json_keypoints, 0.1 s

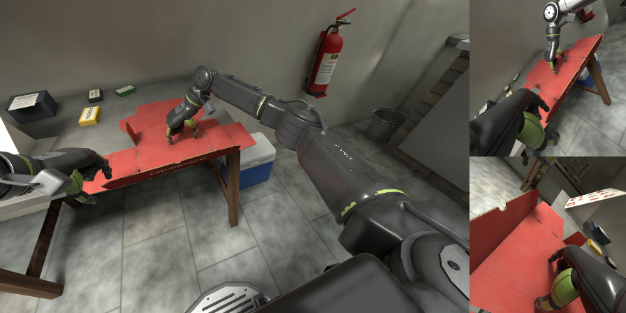R 611 -45 17, 9 0 -100, 6 100 0, 50, tips 11 4 125, 15 94 126, 6 44 72, -10 40 64, -21 40 58. L 416 160 98, 9 -2 -100, -91 41 -9, 28, tips 15 -17 125, 15 -77 126, 6 -43 74, -10 -40 66, -21 -38 59. Base. Camera 95 -28 425, 65 -26 -72, -38 -93 0
{"right": {"points": [600.7, -44.2, 136.4, 609.2, -79.7, 16.9, 613.4, -10.0, 16.9], "thumb": [10.7, 3.9, 124.9], "index": [14.7, 93.8, 126.0], "middle": [6.1, 43.6, 71.7], "ring": [-9.8, 40.4, 63.8], "little": [-21.3, 39.5, 57.6]}, "left": {"points": [404.9, 162.5, 217.7, 394.3, 170.0, 96.0, 438.2, 150.1, 100.6], "thumb": [15.2, -16.6, 124.9], "index": [15.2, -76.6, 125.6], "middle": [6.4, -43.3, 74.0], "ring": [-9.6, -39.8, 66.2], "little": [-21.2, -38.5, 59.1]}, "base": [0.0, 0.0, 0.000]}

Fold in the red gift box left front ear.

{"right": {"points": [600.6, -48.0, 126.0, 608.0, -85.4, 6.4, 612.8, -11.5, 6.5], "thumb": [15.2, -0.5, 124.8], "index": [15.4, 93.5, 126.1], "middle": [6.1, 43.6, 71.5], "ring": [-9.9, 40.4, 63.6], "little": [-21.5, 39.7, 57.4]}, "left": {"points": [400.6, 177.5, 212.4, 384.2, 184.3, 91.3, 429.5, 166.2, 93.9], "thumb": [15.4, -17.0, 124.9], "index": [15.3, -76.9, 125.6], "middle": [6.4, -43.5, 73.7], "ring": [-9.7, -40.4, 66.1], "little": [-21.2, -38.9, 58.9]}}
